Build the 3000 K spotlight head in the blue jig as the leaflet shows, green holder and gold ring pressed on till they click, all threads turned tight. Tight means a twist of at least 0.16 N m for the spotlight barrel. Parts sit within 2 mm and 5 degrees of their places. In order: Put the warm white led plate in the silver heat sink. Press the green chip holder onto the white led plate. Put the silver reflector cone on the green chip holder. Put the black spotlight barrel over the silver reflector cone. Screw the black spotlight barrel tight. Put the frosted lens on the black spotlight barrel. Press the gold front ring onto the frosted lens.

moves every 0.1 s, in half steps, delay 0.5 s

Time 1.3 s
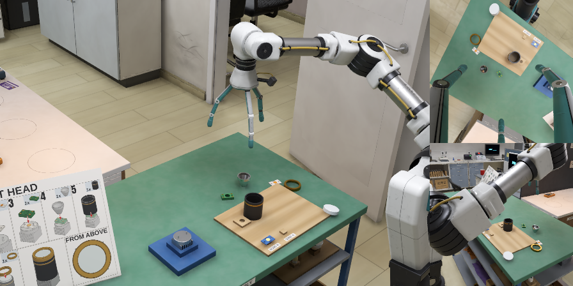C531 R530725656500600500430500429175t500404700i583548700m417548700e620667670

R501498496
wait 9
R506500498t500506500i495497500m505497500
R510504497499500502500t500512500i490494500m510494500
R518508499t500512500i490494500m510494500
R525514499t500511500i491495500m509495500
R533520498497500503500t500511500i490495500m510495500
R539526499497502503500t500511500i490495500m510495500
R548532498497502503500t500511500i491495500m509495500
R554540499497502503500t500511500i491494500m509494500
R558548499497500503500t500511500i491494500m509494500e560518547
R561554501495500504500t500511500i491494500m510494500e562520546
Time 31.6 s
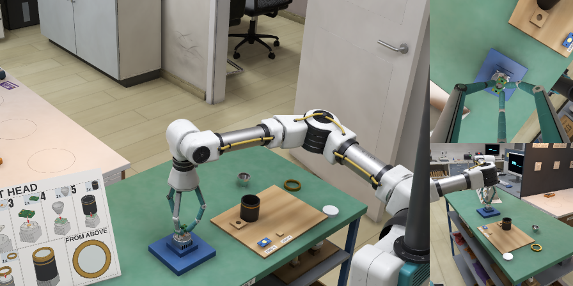C531 R490769589501600498566498425020t500479702i511509699m488509700e580699610

hold
hold
R499506498
R499508498
R501512496
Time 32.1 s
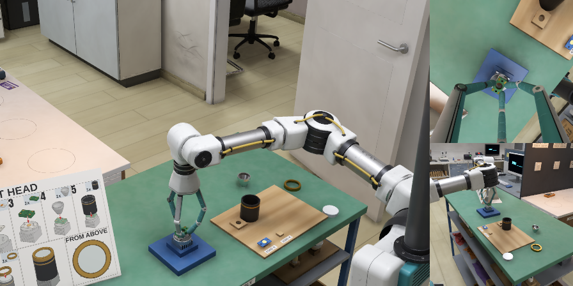C531 R490771589501600499567499426020t500479702i511509699m488509699e580700610

R501514496
R501516496
R501518497
R499520498
R499522498
R499522498t500515495i501497501m500497501
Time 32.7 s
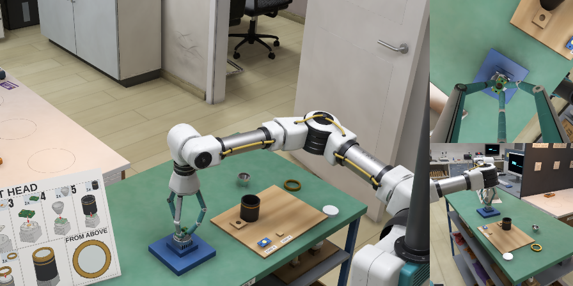C531 R490772589500600499567499426020t500479702i511509699m488509699e580701610

Rt500521493i501495502m500495501
R501516496t500524492i501492502m500492501
Rt500524492i500486500m502486500
Ri499481497m503481498
Ri497478494m504478495
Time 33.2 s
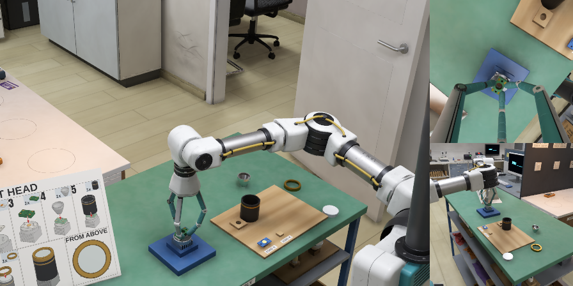C531 R490773589500600499567500426021t500479702i511509699m488509699e580701610

hold
hold
R501508497
R501504497t500509499i499496499m500496498
R501498497t500516498i498493498m501493497
R501494496t500517497i497491497m501490496
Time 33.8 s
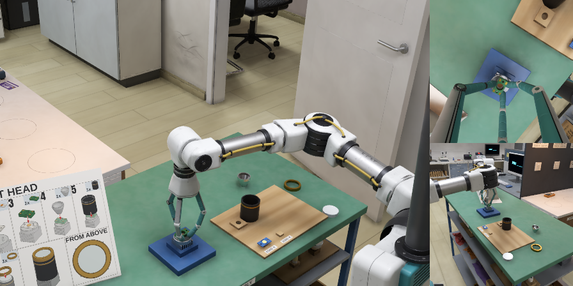C531 R490774589500600499567500426021t500480700i512510701m488510701e580702610

R501492496t500520495i496487495m502486495
Rt500524492i495483494m504483495
R503492495i494480494m505480495
hold
hold
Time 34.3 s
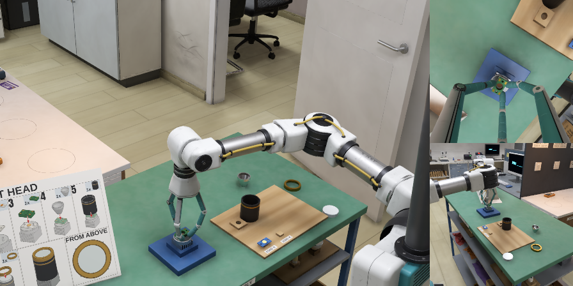C531 R490773590500600499567499426022t500480702i512511700m487511700e580701610

hold
hold
R499502496
R501506496
hold
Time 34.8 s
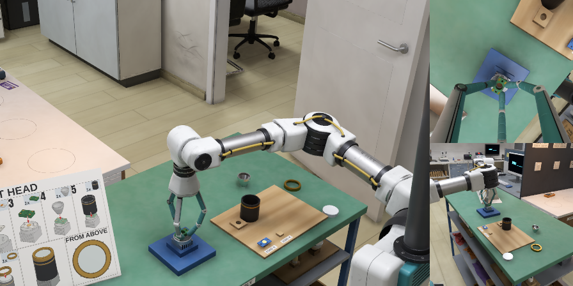C531 R490773589501600499567499426021t500479702i512509699m487509699e580701610

hold
hold
Rt500505499i503500502m498500502
Rt500485503i520510506m480510506
Rt500459503i545524506m456524506
R499502498t500436499i560533500m440533500
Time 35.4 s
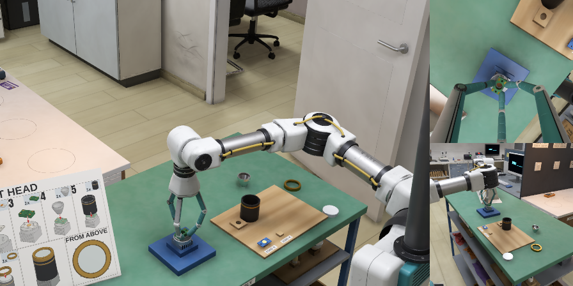C531 R490773589500600499567499426021t500479702i512509699m487508699e580701610

R499502498t500446495i551529494m449529494
Rt500467494
hold
hold
hold
R499488498t500506500i495497500m505497500e501488497
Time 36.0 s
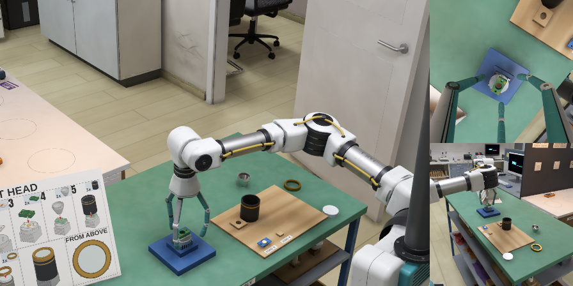C531 R490774589501600499567499426137t500425704i564537705m435537705e580702610

R502476499t500512500i490494500m510494500e501482497
R504456505500502500500t500512500i490494500m511494500
R511446515500506500500t500512500i490494500m510494500
R524446543500514500500t500512500i490494500m510494500
R538458570502520499500t500512500i490494500m510494500
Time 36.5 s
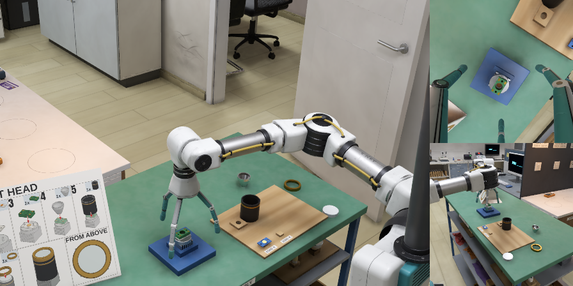C531 R490773589501600499567499426171t500408700i580546700m420546700e580701610

R552468593502524499500t500512500i490494500m510494500
R560478605500526500500t500512500i490494500m511494500e565492541
R562484613500528500500t500512500i490494500m511494500
R563488615500532500500t500512500i490494500m511494500
R563490615502534499500t500512500i490494500m511494500
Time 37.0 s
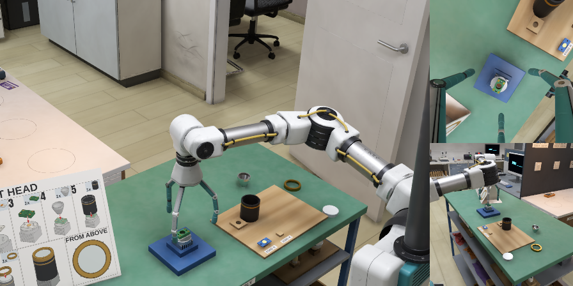C531 R494764597500600499561499421131t500429700i563536700m437536699e584696612

R563492615502534499500t500512500i490494500m511494500e559500528
R565496614502536499500t500512500i490494500m511494500
R563498615502536499500t500512500i490494500m510494500
R563502615502536499500t500510500i489494500m510494500
R562504613502536499500t500505500i495498500m504498500e541510517
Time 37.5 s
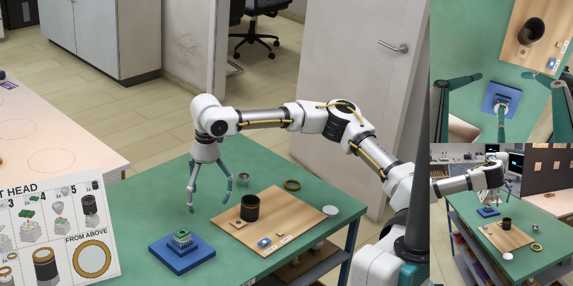C531 R506761619500600499545499410096t500447700i548528700m453527699e598696620

R563506615502536499500t500503500i495498500m504498500e538508513
R565506614502534499500t500504499i496498499m504498499e531508511
R563512615502532499500t500510498i489493498m511493498e526514509
R562516613502530499500t500502500i498498500m502499500e517516507
R560522605502528499500t500496501i502501501m497501501e506518506
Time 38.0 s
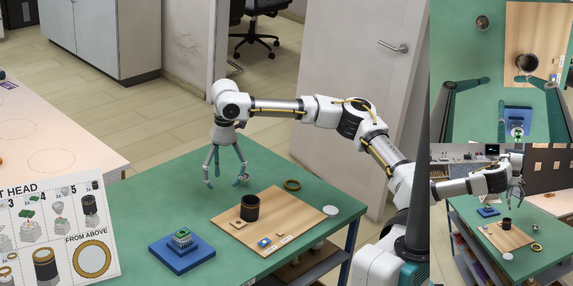C531 R519762644500600499520499402062t500464700i533519700m468519700e609697625

R555528596502526499500t500494501
R541538573502522499500
R527548548502518499500
R513548521
R506536506
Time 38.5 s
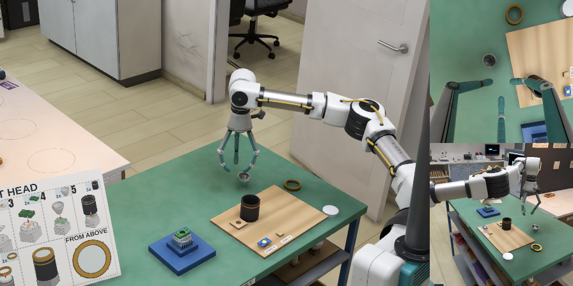C531 R533765670500600500495500400054t500466699i529517699m471516699e615699627

R502520499
R501510497
hold
hold
hold
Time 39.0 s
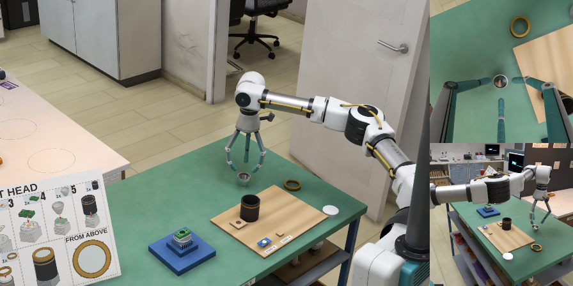C531 R538775679501600500485500401057t500465699i530517700m470517700e615704628

hold
hold
R501496496
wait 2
R499516496
R499534496
R499540498
R499530498
R501516497
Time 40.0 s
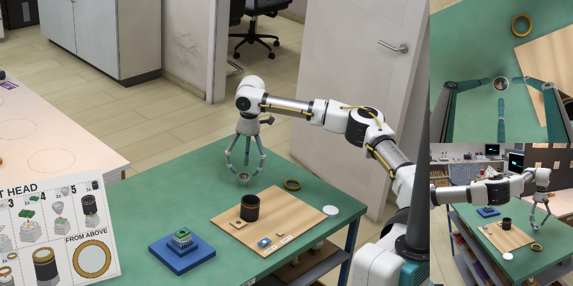C531 R538776679501600500485500401057t500465699i530517700m470517700e615705628

R501508496
hold
hold
hold
hold
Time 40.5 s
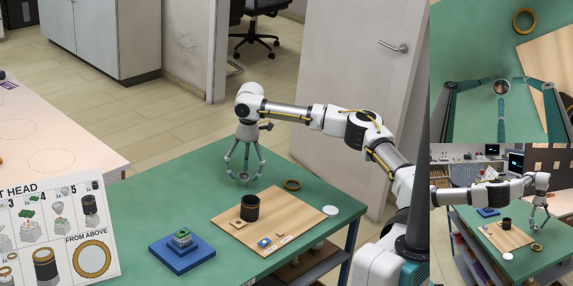C531 R537782679501600500485500401057t500465699i530517700m470517700e615708628

Rt500505500i495497500m505498500
hold
Rt500505500
Rt500505500i496498500m504498500
Rt500504499i494497498m506496498
Rt500501500i498499500m502499500
Rt500503499i496498499m504498499
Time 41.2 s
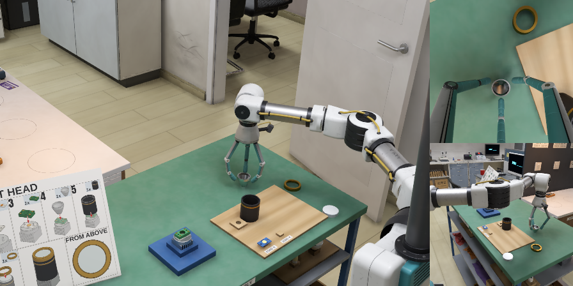C531 R537783679501600500485500401052t500468699i528516700m472516700e615708629

Rt500509498i490494498m510495498
Rt500515496i482490494m518490494
Ri481489494m519489494
Rt500511497i484491495m516490495
Rt500509498i487492496m513492496
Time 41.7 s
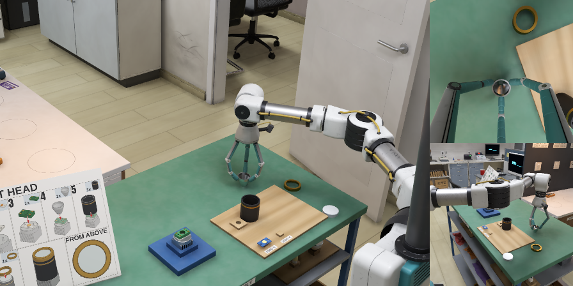C531 R537783679501600500485500401042t500472699i523513699m476514699e615708629

Rt500508499i488493497m511493497
Rt500507499i490494497m511494497
Rm510494497
Rt500506499i492495498m508496498
R501494496t500504499i494497499m506497499
R498486492t500503499i495497499m505497499
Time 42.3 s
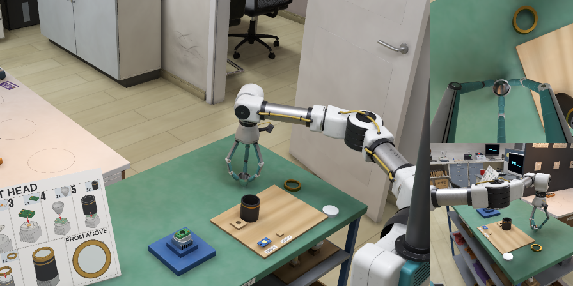C531 R537783679501600500485500401038t500475699i522513699m478513699e615708629

R493474485i496498499m504498499e495486497
R484462467498500501500t500502500e494478495
R473454448t500504499i495497498m505497498
R459448421t500505499i493496498m507496498
R448446399498500501500
R438446381t500507499i491495498m509495498
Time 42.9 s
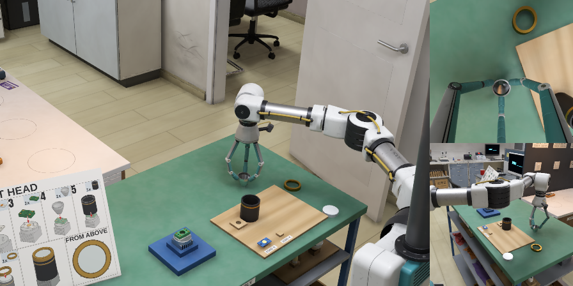C531 R537781678500600500485500401040t500474699i523513699m477513699e615707629

R433448372496500499500e469476487
R430450367e461474483
R428452367496500499500t500505498i493495498m507496498e454472479
R427454366496500499500t500503499i495496499m505497499e446472475
R429456365t500502499i496497499m504498499
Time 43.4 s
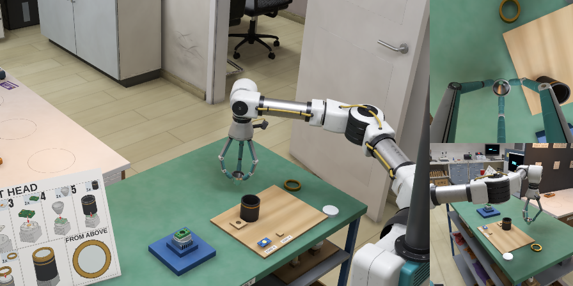C531 R527771660500600499485499401039t500474699i522513699m477513699e614702628

R428460363496500499500t500504499i494497498m506496498
R428464363496500501500t500506499i491495498m508495498
R426468364494500502500t500508498i490494497m510494497e434480462
R428470363t500509498i489494497m511494497
R429472365t500508498i490494497m510494497
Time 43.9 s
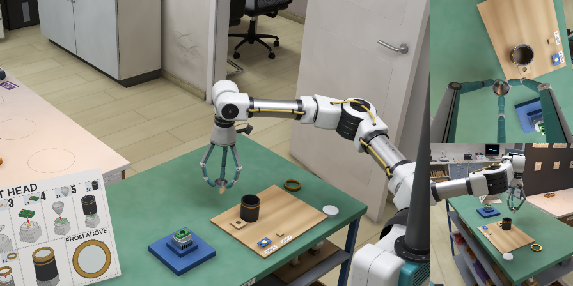C531 R514762635500600497485497401040t500474699i523513699m477513699e604696623

R430480369498500501500
R440498387496500501500t500507499m509494498
R453520410i491495498m509495498e450512467
R473534446e467514481
R487534473t500506499i492495498m508496498
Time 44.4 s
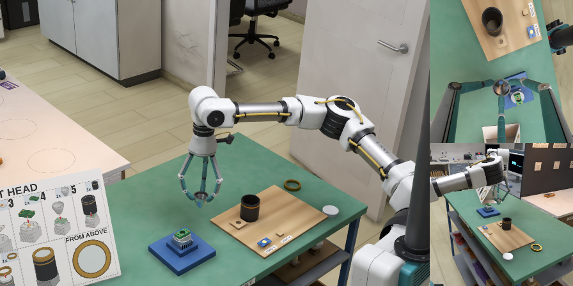C531 R498756607500600495485495401039t500474699i522513699m477513699e590691615

R496524489t500504499i494496498m506496498
R501514496t500502499i496497498m504497499
Ri497498499m503498499
hold
Rt500507499i492496498m508495498
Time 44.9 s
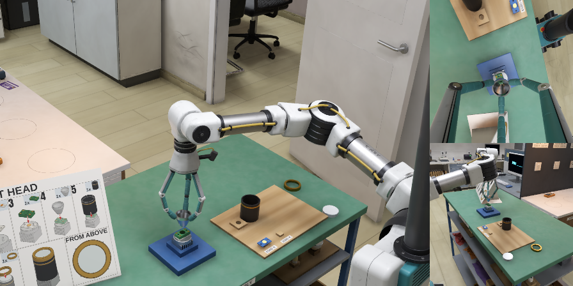C531 R489760590500600493485493401039t500474699i522513699m477513699e581692609

Rt500511497i486492496m514492496
Rt500511497i485491495
Rt500510497i487492496m513492496
Rt500508499i489493497m511493497
Rt500507499m510493497
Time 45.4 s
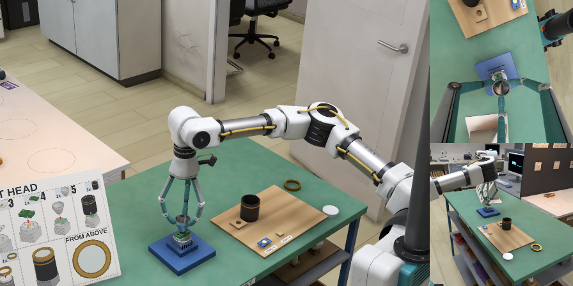C531 R489761590499600493485493401039t500474699i522513699m477513699e581693609

R499500498501500497500i490494497m510494497
R499504498503500497500t500506499i492495498m509495498
R499508498t500505499i493496498m507496498
R499510498503500497500t500504499i494497499m506497499
R500508500t500503499i495497499m505497499
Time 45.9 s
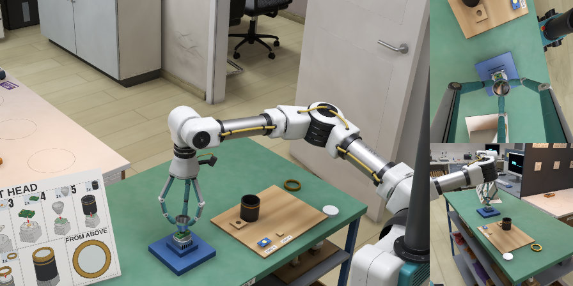C531 R489761590499600493485493401038t500474699i522513699m477513699e581693609

R500508500i496497499m505498499
R501506497i496497499
Rt500505499i494497498m506497498
Rt500506499i492496498m508495498
hold
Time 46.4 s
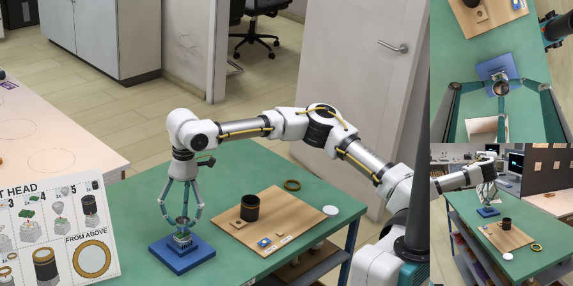C531 R489763591502600494485495401040t500474699i522513699m477513699e579694608

Ri492495498
Rm508496498
Rt500505499i494496498m507497498
R499502496
R499504498t500504499m506497499
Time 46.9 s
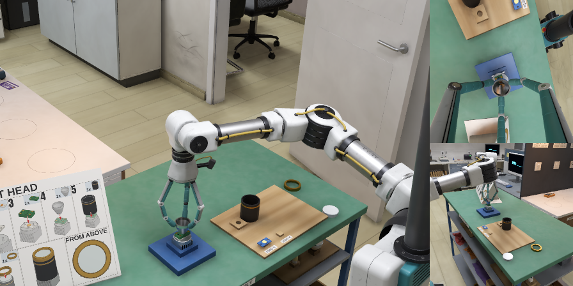C531 R489764591502600495485495401039t500474699i522513699m477513699e579695608

R501506497
R501502497t500505499
Rm507496498
hold
hold
hold
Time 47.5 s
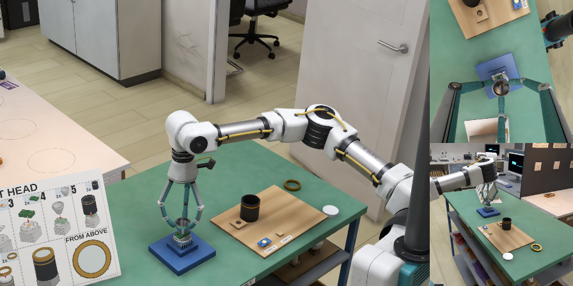C531 R489765591502600495485495401039t500474699i523512699m477513699e579695608

hold
R501500496
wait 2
Rt500503499i497498499m503498499
R499500498t500501500i500500501m500500501
Rt500499500i501500500m499501500
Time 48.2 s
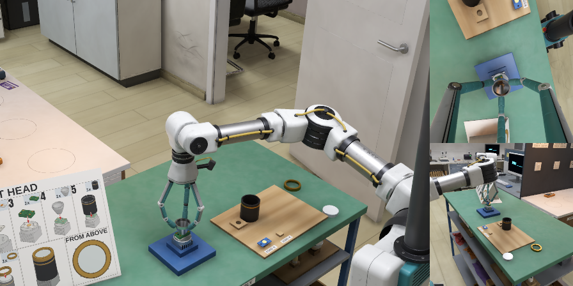C531 R489765591502600494485495401039t500474699i522513699m477513699e579695608

Rt500498500i501501500m499501500
Rt500497500i502501499m498501499
Rt500497500i502501500m498501500
Rt500494500i506503500m495503500
hold
Ri504503500m496502500
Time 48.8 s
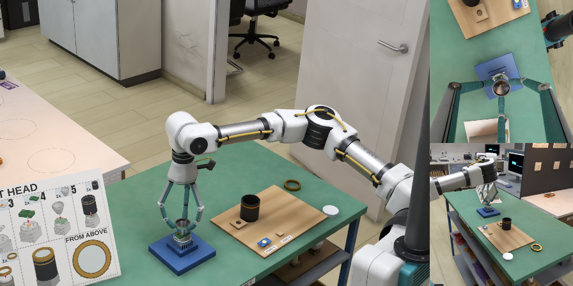C531 R489765591502600494485495401042t500473699i524513699m476514699e579695608

hold
hold
hold
R501486497t500494500i505503500m495503500
R504472499t500491500i507504500m493504500
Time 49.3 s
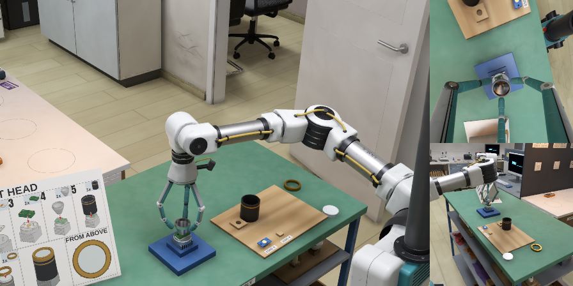C531 R489765591502600494485495401056t500466699i530517699m470517699e579695608

R510450505
R523438514
R549442537e548470527
R577454560503500501500e577476547
R598470579e597482558
R609484588504500501500
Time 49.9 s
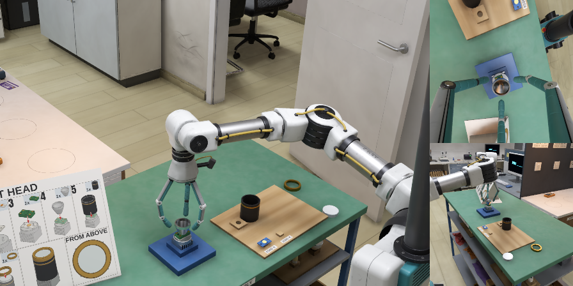C531 R490762591502600494485495401071t500458699i536521699m464521699e580694608

R614494590
R614500590504500499500
R613506589504500499500e613514547
R613512589504500499500e613516540
R608520586504500499500e608516531
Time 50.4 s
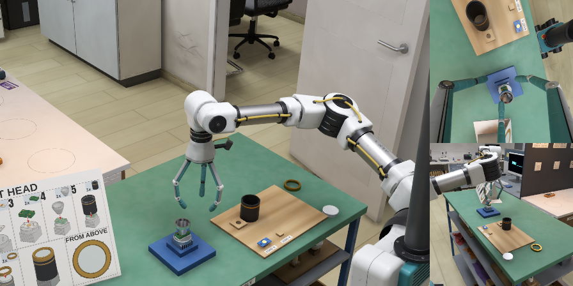C531 R505753604500600496485496401073t500457699i537521699m463521699e596689618

R603530581504500499500
R580544563
R557554543502500499500
R530552522
R513542509502500499500
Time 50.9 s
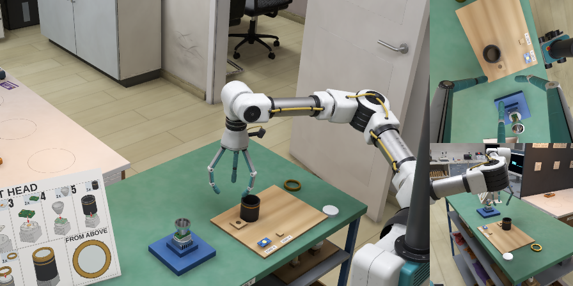C531 R531756625500600499485499401073t500457699i537521699m463521699e620692627

R504526499
hold
hold
R499500498
hold
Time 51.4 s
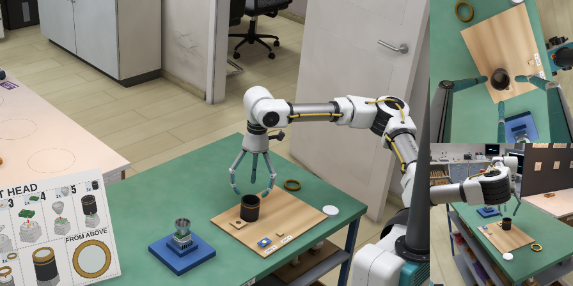C531 R540766633500600500485500401073t500457699i537521699m463521699e632698630

hold
hold
hold
hold
hold
